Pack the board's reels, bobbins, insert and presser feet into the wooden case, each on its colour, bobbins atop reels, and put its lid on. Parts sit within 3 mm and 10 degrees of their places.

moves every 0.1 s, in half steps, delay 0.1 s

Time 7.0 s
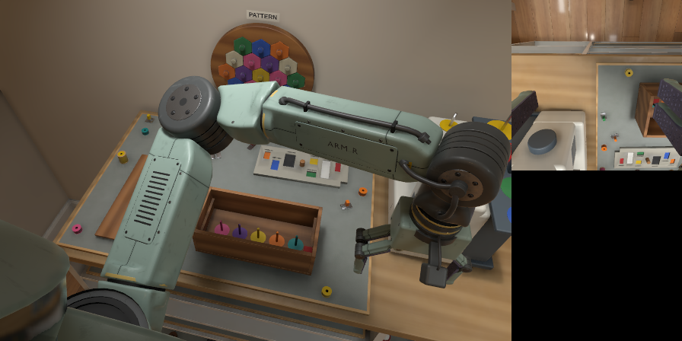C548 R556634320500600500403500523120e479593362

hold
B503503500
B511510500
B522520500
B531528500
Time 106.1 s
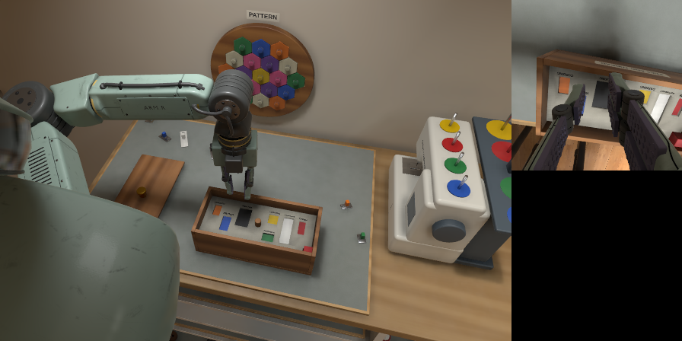C548 R487661387501600500600499501026e395613384

R436518584502468501500
R436518584502468501500
R435518582502468501500e463510475
R437520580500468500500e471510479
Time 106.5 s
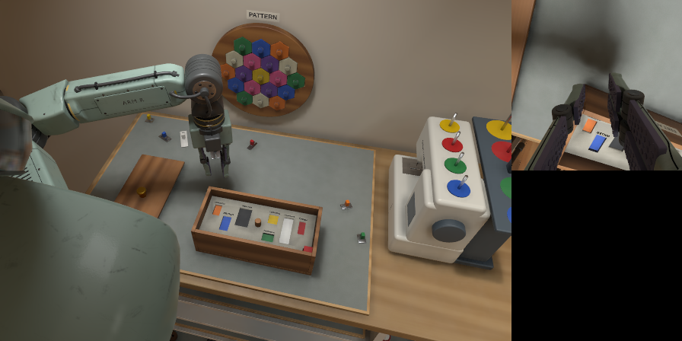C548 R471665406501600500596499527026e386616378

R437520583500468500500e474510481
R439522584502468501500e480512486
R437520583502468501500e489506491
R438520581502468501500
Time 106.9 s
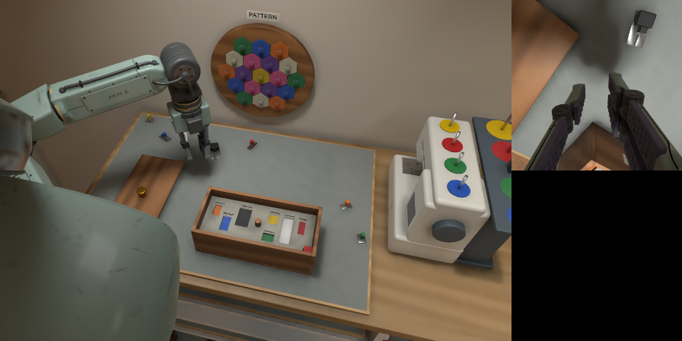C548 R458670423500600500587500549026e382619375

R437520583502468501500
R437520583502470501500
R437520583502470501500e506510508
R442520577503470500500e510504510
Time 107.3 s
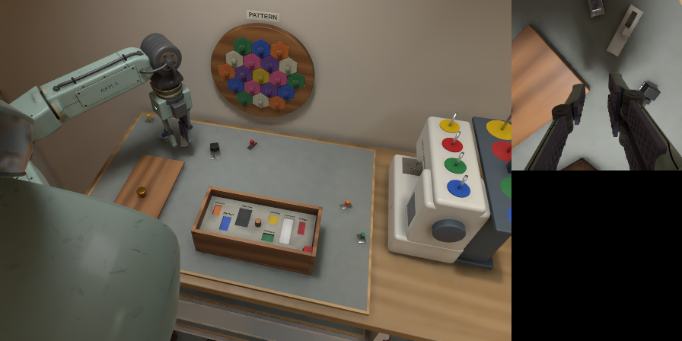C548 R444674440500600499574500567026e382622376

R450516570503472500500e509504508
R460514555502478501500e512506510
R476508535502488501500e509504508
R489502517502494501500e505502504
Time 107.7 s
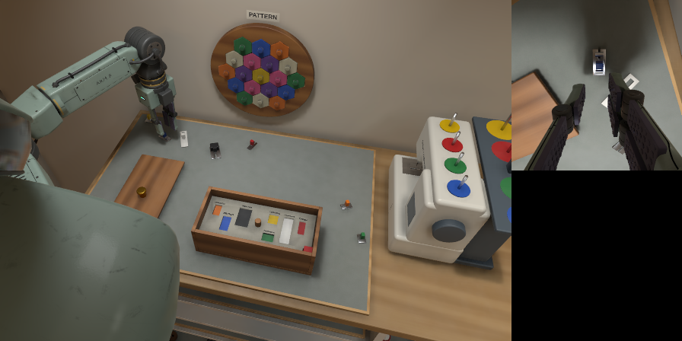C548 R436677451500600500563500578026e384622378

R496502507e503500503
hold
hold
hold
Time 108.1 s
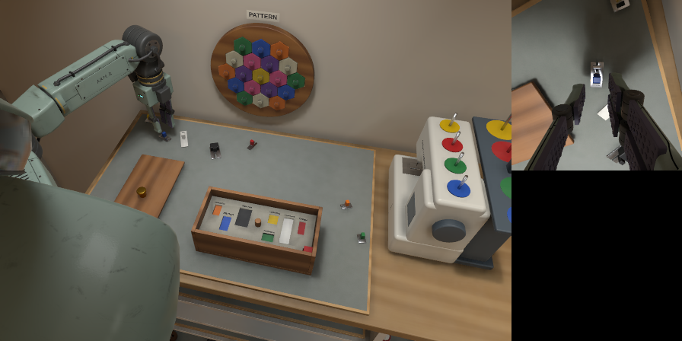C548 R435677453500600500562500579026e385622378

hold
R501520498501504498500
R501538498501508498500
R500542500
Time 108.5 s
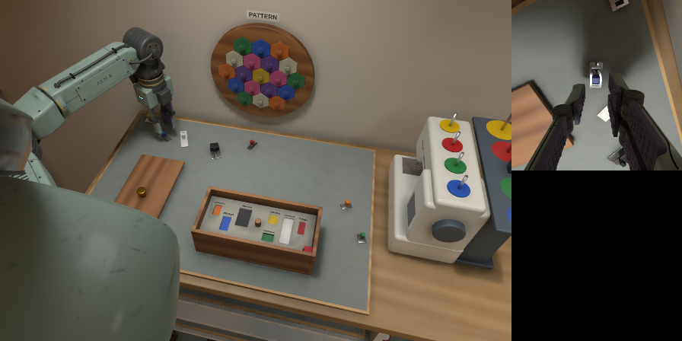C548 R435682453500600501564499577026e384625377

R500532500500502500474
R500518500
R500508500
hold
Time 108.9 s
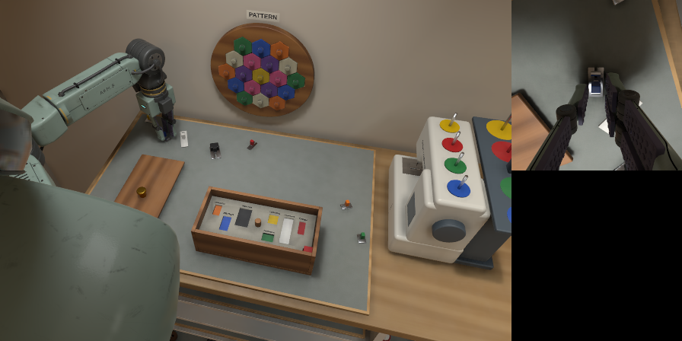C548 R435686453500600501564499576012e384628378

hold
hold
R500488500
R501474498e503478503
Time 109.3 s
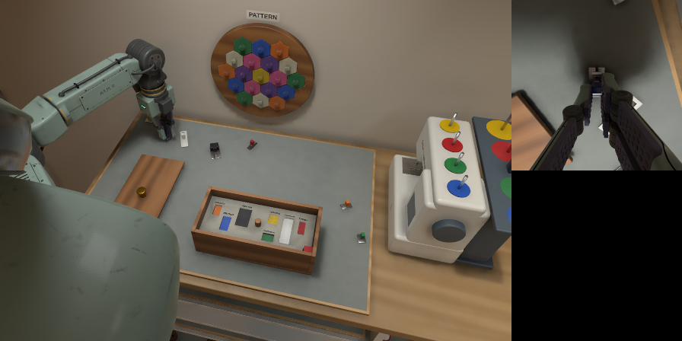C548 R435684453500600501564499576009e384627378

R504452493499502502500
R508440484499506502500
R518440466497512500500
R529452446497520500500
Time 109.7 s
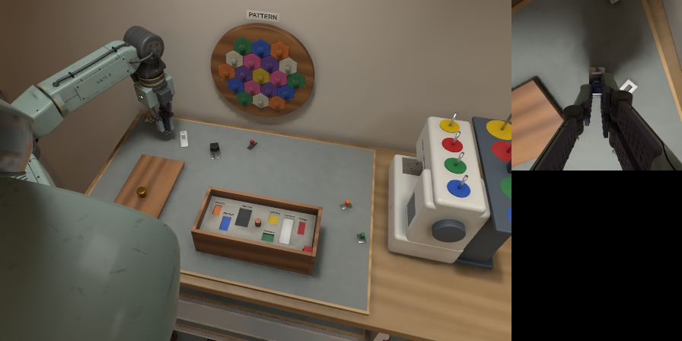C548 R437674449500600500568500573009e383621377

R541464428497528500500e486480486
R550476414496532502500e487484487
R549482409495534503500e490486490
R551482407493534502500e494488492
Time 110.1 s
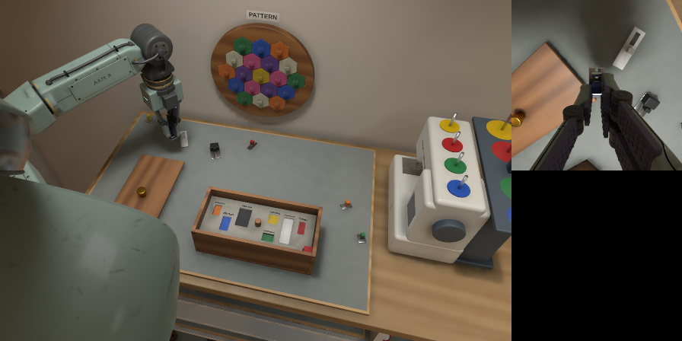C548 R446668432498600499582503557009e381617374

R552482408494534501500e498488496
R552484408496534502500
R552482405495536503500e507484504
R549482409495534503500e514456501
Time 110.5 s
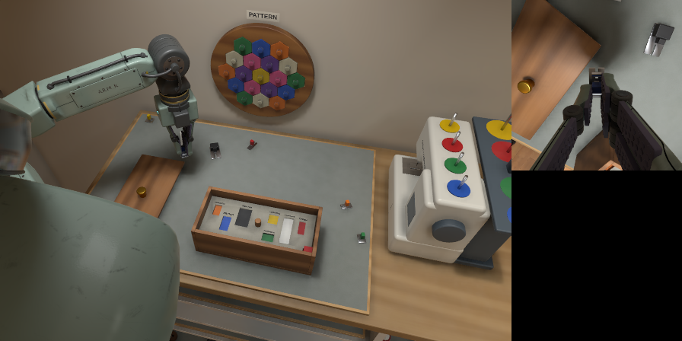C548 R457664413495600497594505535009e381614373

R552482408495534503500e520448504
R552484408496534502500e525466510
R553490407496536502500e529484519
R551494410495534503500e535492526
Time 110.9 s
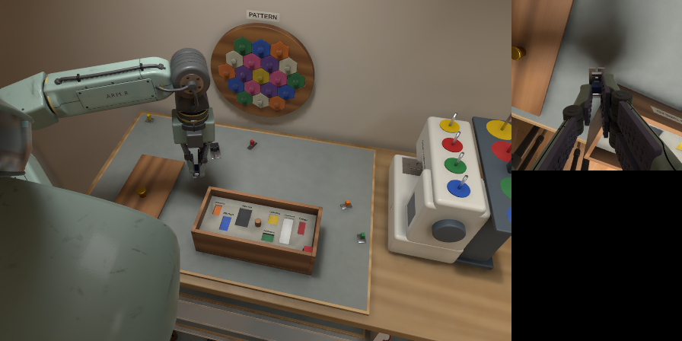C548 R468661394492600496599508510009e385607375

R552498408496534505500e547486531
R551502410497534503500e551488532
R546506419497530503500e551492532
R539508434496524502500e548492527
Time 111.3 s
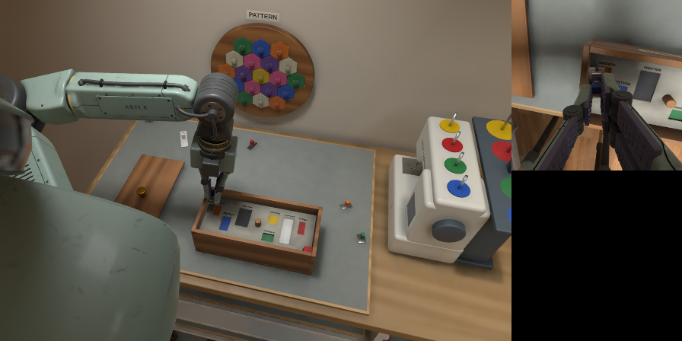C548 R479661375488599497598512486009e396604382

R528506453497518500500e536496519
R514504473498510499500
R506502489498504499500
hold
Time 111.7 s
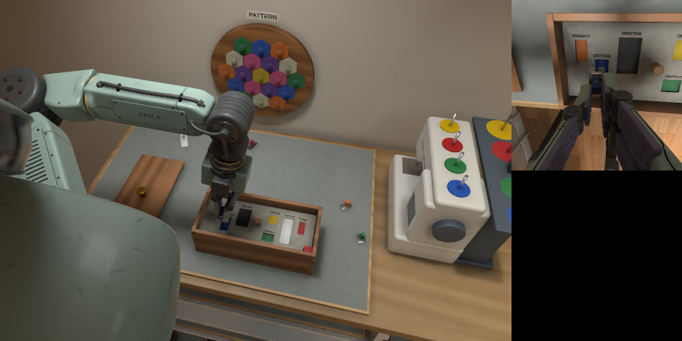C548 R483662368488599497597511477009e401603384

hold
hold
R500522500
R500542500
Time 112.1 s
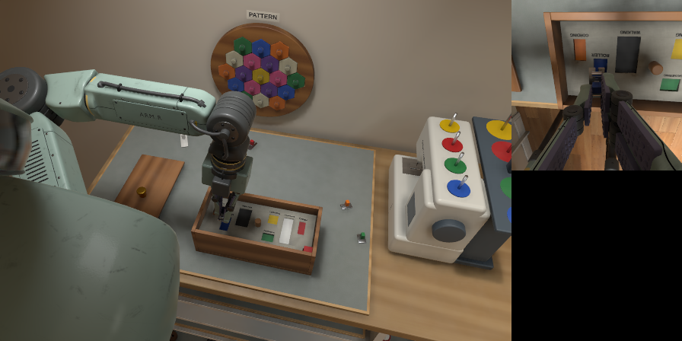C548 R483663369488599497597511477009e401604385

R500542500
R500526500
R500512500
R500508500
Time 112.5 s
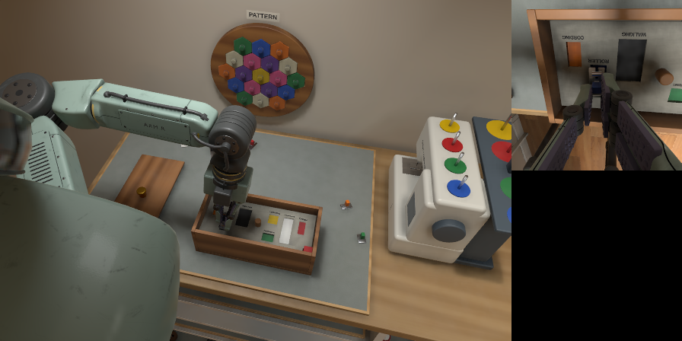C548 R483670369488599497597512477009e401608386

R503504503e503496500
R507502504e504492501
R503502503502500494500
R497504500504500485500
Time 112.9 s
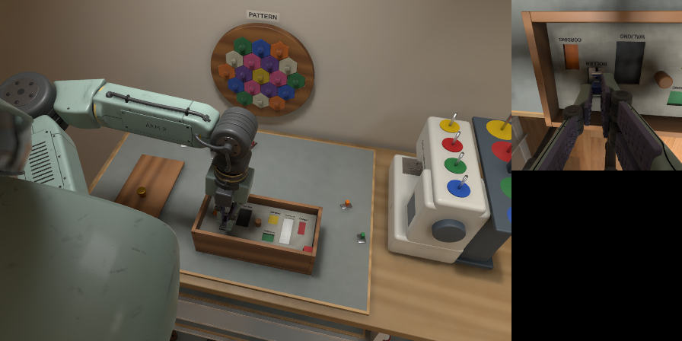C548 R484670369489599497597510477009e401607386

R494506501505500481500
R494506501504500483500
R496502499
R498500499500500497500
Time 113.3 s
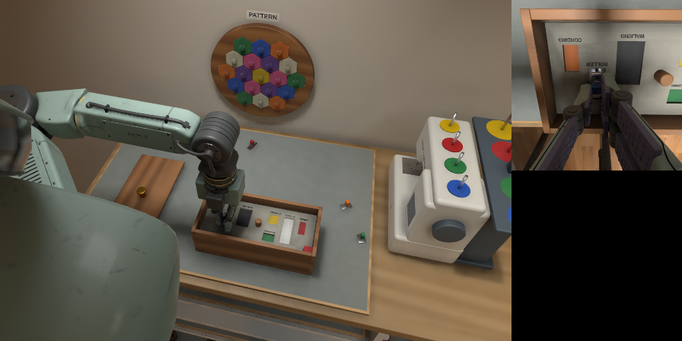C548 R482671369500600501597500477009e393612382

R500500500
hold
R500500500500500500510
R500500500500500500508
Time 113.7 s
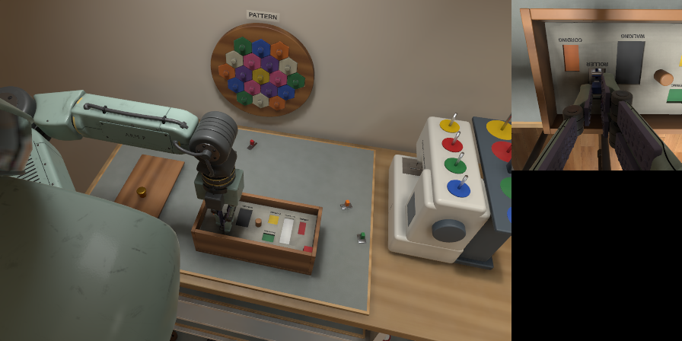C548 R482671369500600500597500477009e393612382

hold
hold
R500498500
R500488500
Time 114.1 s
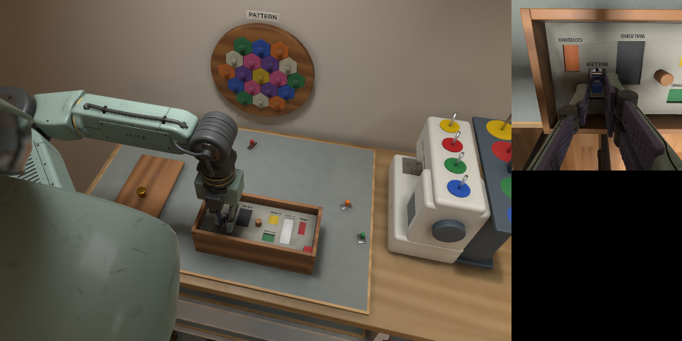C548 R482671369500600500597500477017e393612382

R499474502500500500509
R495460512500498500500
R490454525500496500500e486482486
R480464546500494500500e477490481
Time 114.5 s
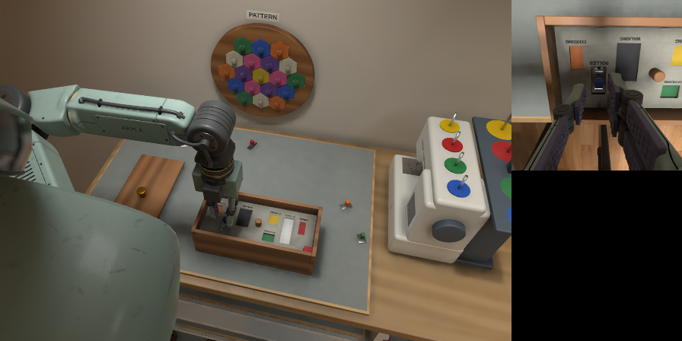C548 R481664371500600500598500478026e391609380

R472478568500490500500e468502479
R466494586500488500500e470512480
R462506596500486500500e467516480
R460512599500486500500e474516484
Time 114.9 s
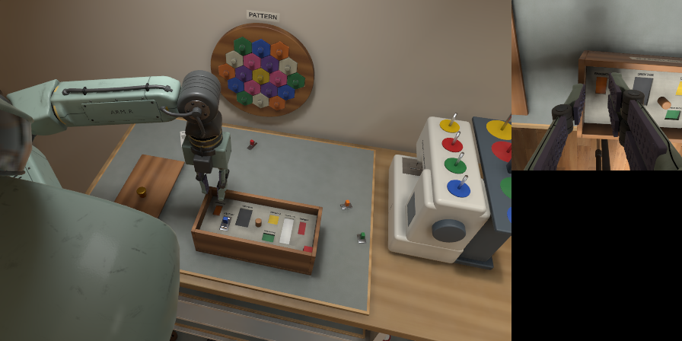C548 R474662388501600500599499487026e385611376

R458514598502486501500
R460518596502486501500
R461522598503486500500
R461526600503486500500e497514500
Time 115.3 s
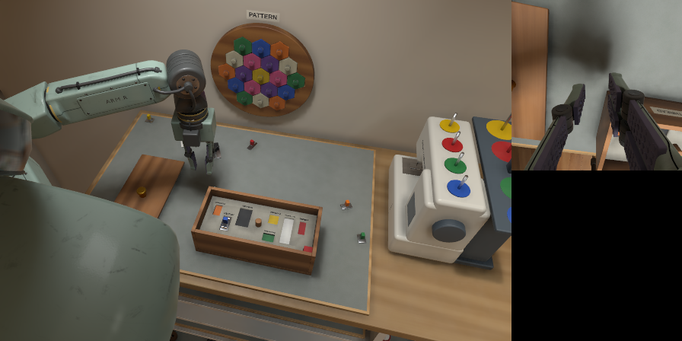C548 R466665408501600499600499497026e382616375

R461528598502486501500e502510504
R462526596502486501500e508512509
R462526596503486500500e511516512
R462528596503486500500e516518516
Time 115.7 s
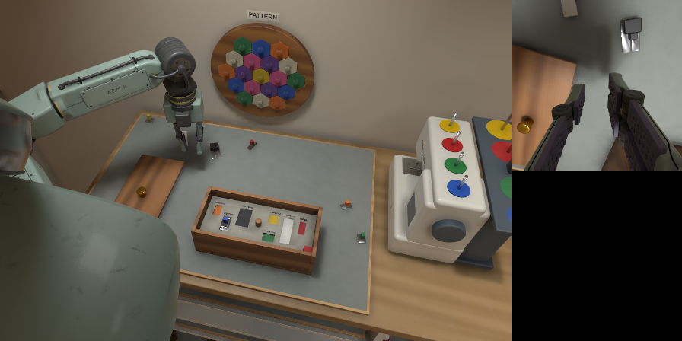C548 R456671431501600499600499508026e384618376

R462528596502486501500e522512518
R466526586502488501500
R472522575503490500500
R481514552504492501500
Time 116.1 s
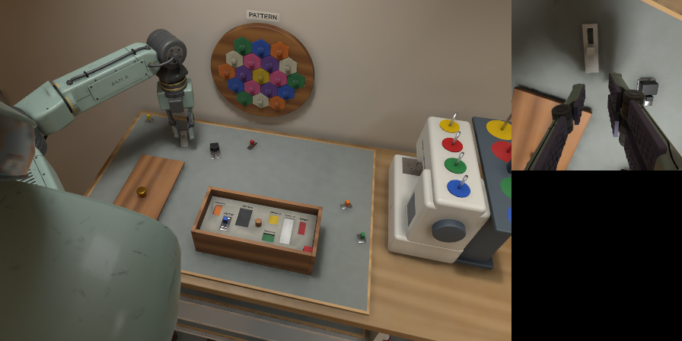C548 R449676448501600499599499517026e388622380

R490508531
R497504516502498501500
hold
hold
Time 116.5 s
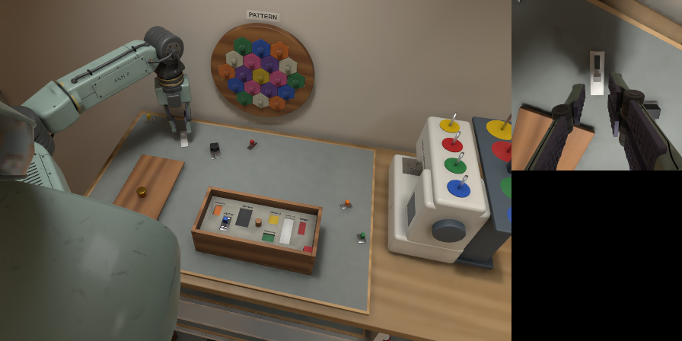C548 R448677451500600500598500518026e390622382

hold
R501520498
R501540498
R500544500e497518500
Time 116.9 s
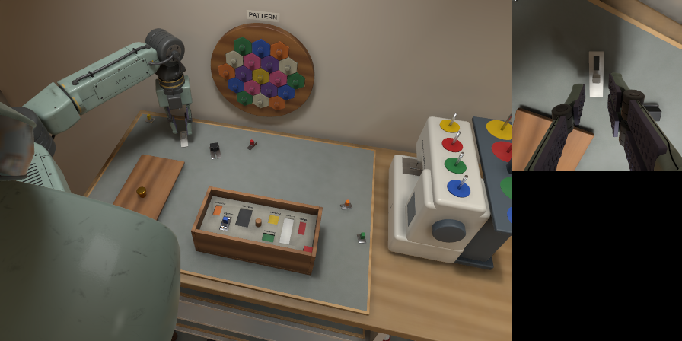C548 R448681451500600500598500518026e390625382

R500530500500500500474e497508497
R500516500
R500510500
R502500501
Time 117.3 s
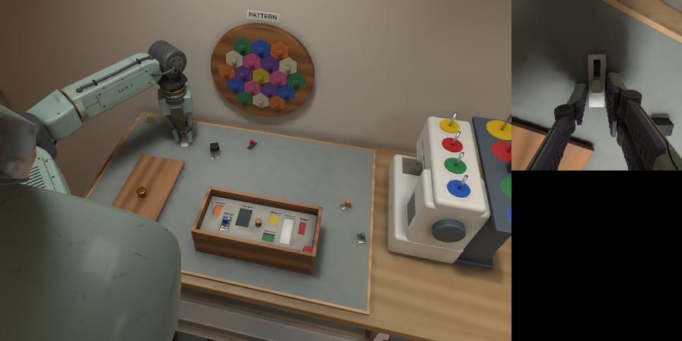C548 R448686451500600500598500518015e389626382

hold
hold
hold
hold
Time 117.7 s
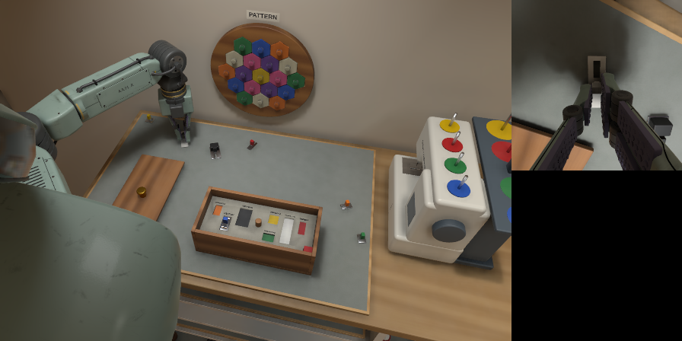C548 R448686451500600500598500518009e389626382

hold
R500488500
R501472498
R505450494500502500500
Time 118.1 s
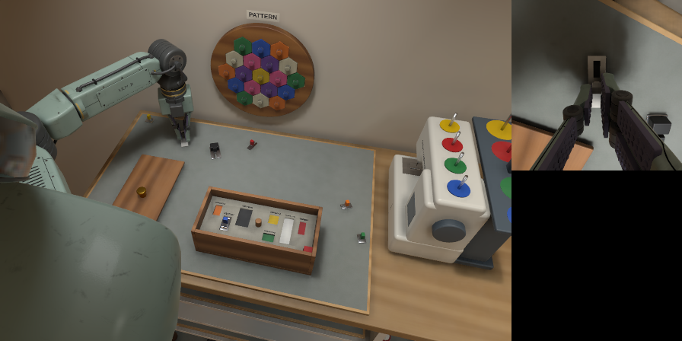C548 R448683451500600500598500518009e389625382

R511440483
R525442466499504502500e498464493
R540452448499506502500
R553466432499510502500
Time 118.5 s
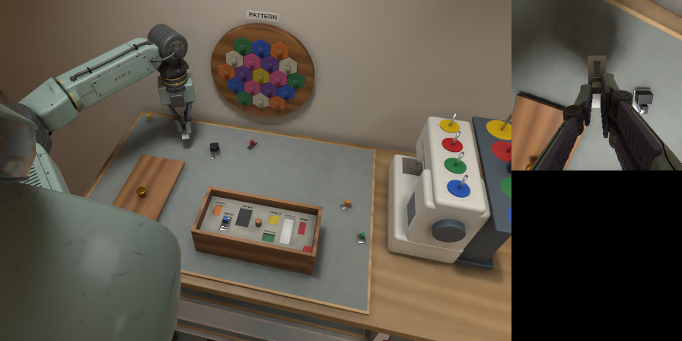C548 R455670442499600500599501514009e389618381

R559478422497512503500
R564482416497512503500e510480503
R567482415497512503500e518476507
R566482417497510503500e522480511
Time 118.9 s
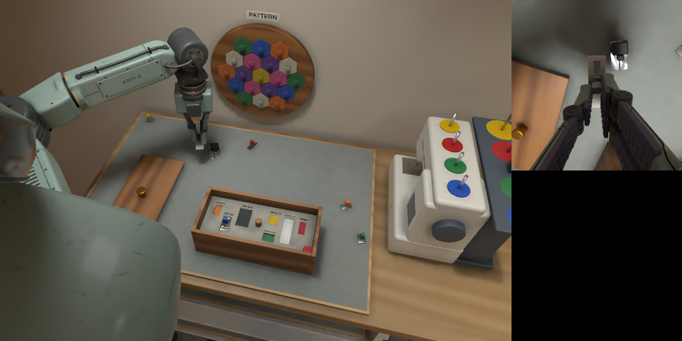C548 R466667427497600500600503507009e391614381

R566482414497510503500e525484513
R564482416497512503500e531482515
R564482416496512502500e536482516
R567482415497512500500e542484519
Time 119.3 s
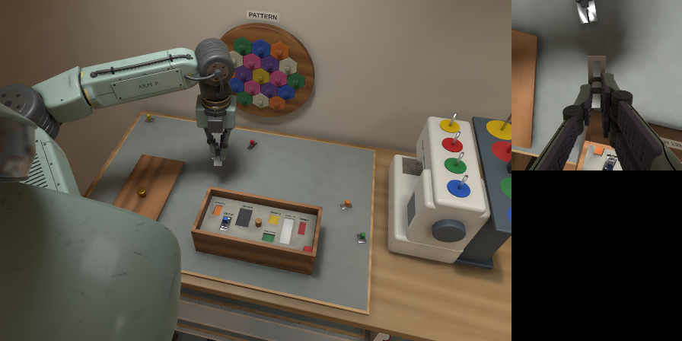C548 R481663409495600499600505498009e398610384

R566486417499510502500e549482519
R566490417497510503500e557480521
R567492415497512503500e565482522
R564494416499512502500e569484520
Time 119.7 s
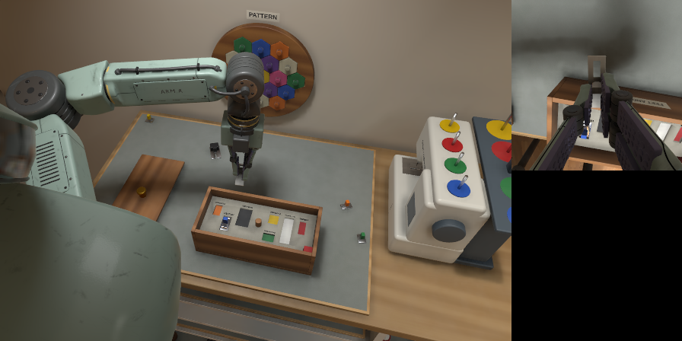C548 R495660391492600499599508490009e409606389

R564498416499512502500e573484519
R566500414499512502500e583484516
R563502417497510503500e588486513
R557506428499510502500e580490509
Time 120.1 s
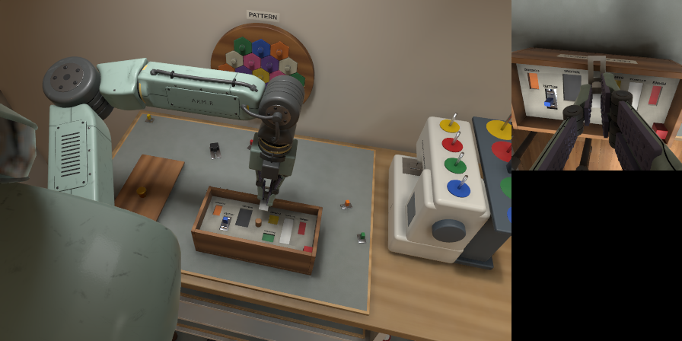C548 R509660373490599499598510482009e426603392

R548508439499508502500
R532508459499506502500
R519506477
R508502491
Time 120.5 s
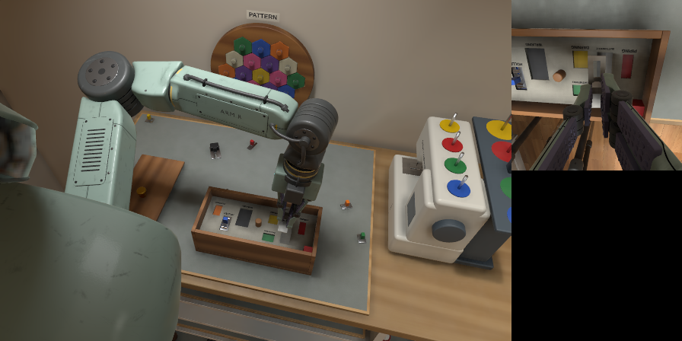C548 R517662364489599499597511477009e438602393

hold
hold
hold
R500522500
R500542500500502500500
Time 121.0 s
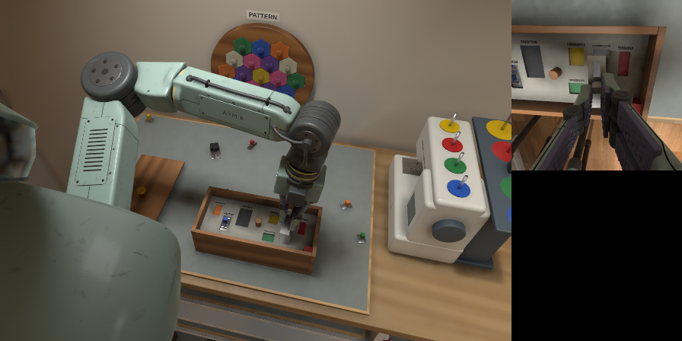C548 R517662364489599499597511477009e438603394

R501542498e502512504
R500526500e499504502
R500512500
R500508500
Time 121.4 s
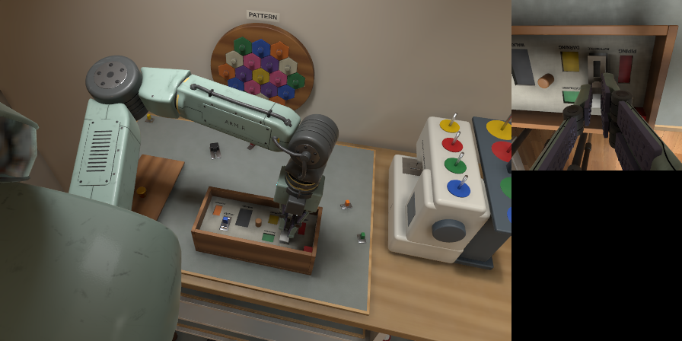C548 R517669363489599499597511476009e438605394

R503504503
R505502504501500498500
R503502503501500493500
R499504502500500487500
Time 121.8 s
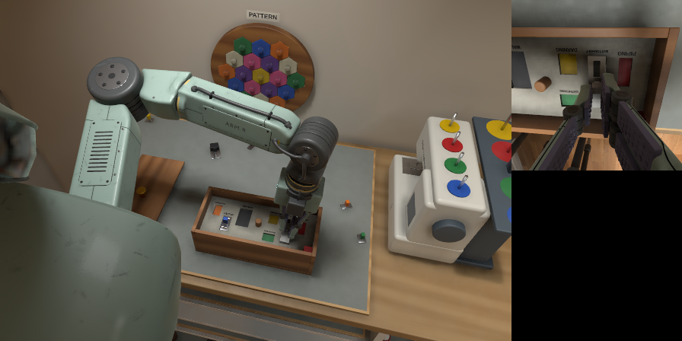C548 R517670364490599500597510477009e438606395

R496506499500500484500
R496506499501500486500
hold
R497500500500500497500
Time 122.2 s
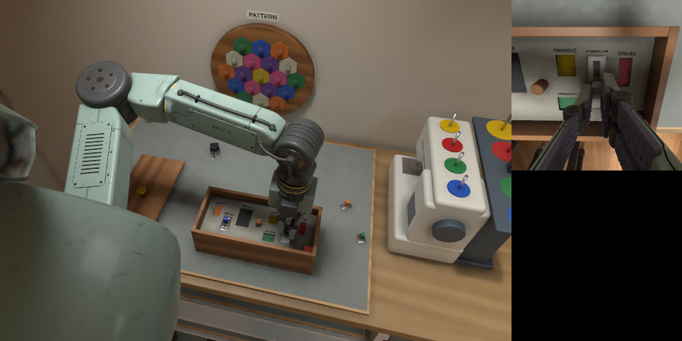C548 R516672364500600500597500476009e432608395

hold
hold
R500500500500500500510
R500500500500500500508
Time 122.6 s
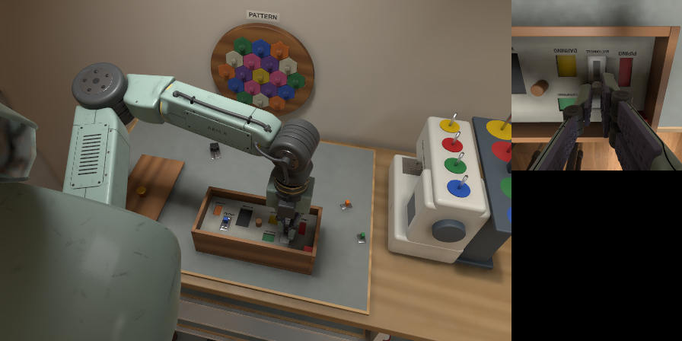C548 R516671364500600500597500476009e431609395

hold
hold
R500498500
R500488500
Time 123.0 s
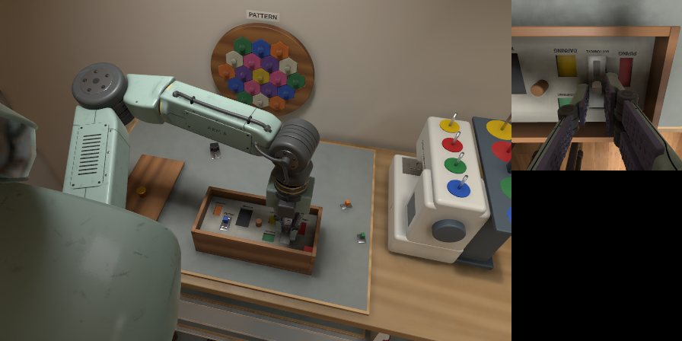C548 R516671364500600500597500476017e431609395

R499474502500498500509
R494458508500496500500e488478493
R486450517500492500500e478474489
R471458536500486500500e456480487
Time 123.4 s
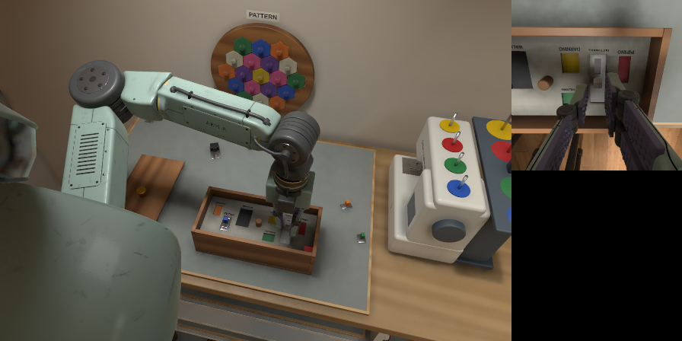C548 R515665365501600500598500478025e428605393

R454476553500480500500
R441494568500472500500
R434506577500468500500e416512480
R430512582500468500500e419510475
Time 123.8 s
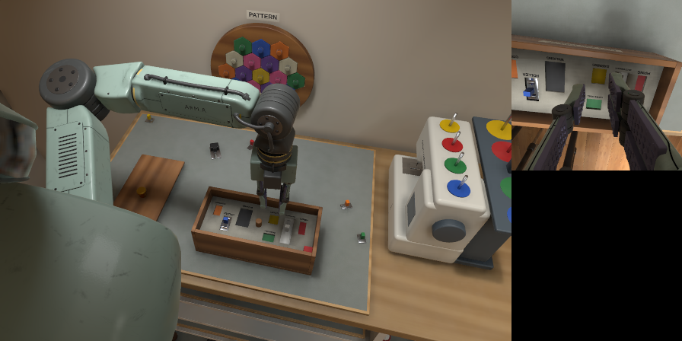C548 R505660377501600500600499495026e413605390

R431512581502468501500e428510474
R431512581500466503500e435512475
R431514581499466502500e439512473
R432514579500468500500e445510473
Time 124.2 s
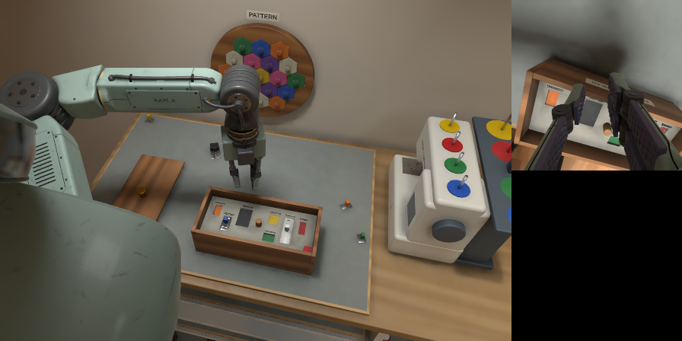C548 R490663394500600500598500519026e399608384

R430514582502468501500e454510475
R430514582502468501500e458510476
R432514579502468501500e465510479
R432514579502466501500e473508483
